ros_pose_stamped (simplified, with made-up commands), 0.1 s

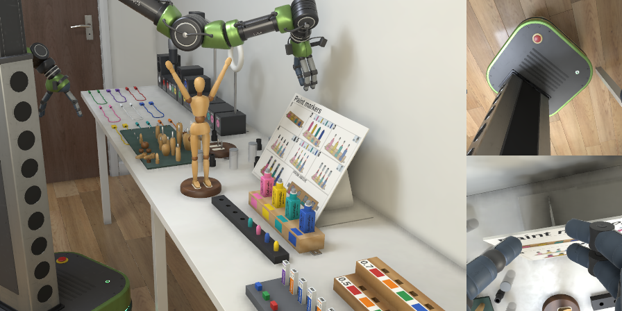R 438 -792 312, 15 -13 -98, -62 -79 1, 37, tips 0 -28 145, 12 26 147, -12 26 147. L 236 159 102, 0 0 -100, 57 -82 0, 126, tips 0 75 145, 12 -74 147, -12 -74 147. Base. Camera -1109 -1604 697, 77 54 -34, 58 -82 1
right_pose: {position: {x: 0.4384, y: -0.7924, z: 0.3122}, orientation: {x: 0.941, y: -0.324, z: 0.094, w: 0.038}}
right_gripper: {position: 0.0366}
right_thumb: {thumb_x: 0.0000, thumb_y: -0.0277, thumb_z: 0.1451}
right_index: {index_x: 0.0115, index_y: 0.0257, index_z: 0.1465}
right_middle: {middle_x: -0.0115, middle_y: 0.0263, middle_z: 0.1468}
left_pose: {position: {x: 0.2355, y: 0.1591, z: 0.1016}, orientation: {x: -0.954, y: -0.300, z: 0.001, w: 0.002}}
left_gripper: {position: 0.1261}
left_thumb: {thumb_x: 0.0000, thumb_y: 0.0752, thumb_z: 0.1454}
left_index: {index_x: 0.0115, index_y: -0.0741, index_z: 0.1465}
left_middle: {middle_x: -0.0115, middle_y: -0.0741, middle_z: 0.1465}
base: {forward: 0.0000, left: 0.0000, turn_left: 0.000}

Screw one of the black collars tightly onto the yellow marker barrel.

right_pose: {position: {x: 0.4793, y: -0.7664, z: 0.3024}, orientation: {x: 0.959, y: -0.207, z: 0.151, w: 0.122}}
right_gripper: {position: 0.0364}
right_thumb: {thumb_x: 0.0000, thumb_y: -0.0278, thumb_z: 0.1450}
right_index: {index_x: 0.0115, index_y: 0.0257, index_z: 0.1464}
right_middle: {middle_x: -0.0115, middle_y: 0.0257, middle_z: 0.1466}
left_pose: {position: {x: 0.2355, y: 0.1591, z: 0.1016}, orientation: {x: -0.954, y: -0.300, z: 0.000, w: 0.003}}
